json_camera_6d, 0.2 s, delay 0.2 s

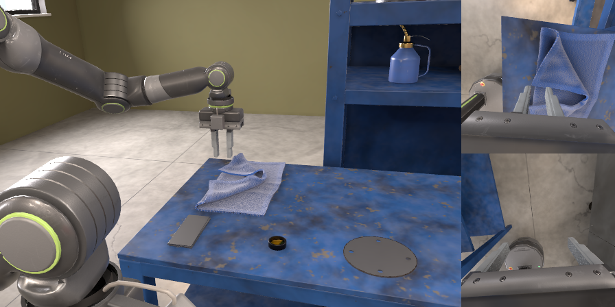R -109 238 349, 4 94 35, -29 34 -89, 110. L -21 -3 1110, 4 94 34, 96 6 -26, 26. Camera 453, -4 -94 -35
{"right": {"position": [-0.109, 0.238, 0.349], "rotation": [0.956, 0.066, -0.285, -0.290, 0.341, -0.894], "gripper": 0.110}, "left": {"position": [-0.021, -0.003, 1.110], "rotation": [0.263, -0.341, 0.903, 0.964, 0.058, -0.259], "gripper": 0.026}}

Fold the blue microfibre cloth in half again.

{"right": {"position": [-0.109, 0.238, 0.349], "rotation": [0.956, 0.067, -0.285, -0.290, 0.340, -0.894], "gripper": 0.110}, "left": {"position": [-0.020, 0.027, 1.123], "rotation": [0.262, -0.348, 0.900, 0.964, 0.056, -0.259], "gripper": 0.032}}
